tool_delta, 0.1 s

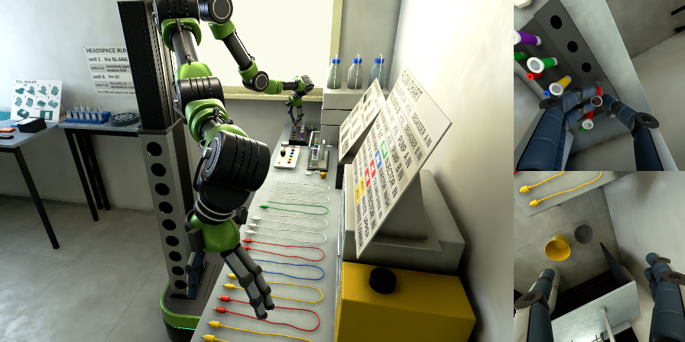R -66 434 381, 13 95 -29, 86 -26 -45, 126, tips 0 -75 146, 12 74 147, -12 74 147. L 205 659 1872, 0 100 0, -67 0 74, 6, tips 0 11 145, 12 -13 147, -12 -11 147. Base. Camera 757, -2 47 88, 100 3 0

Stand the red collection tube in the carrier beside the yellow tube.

R500500500 L500500500500500500494t500494498i500506498m500506498 B500500500
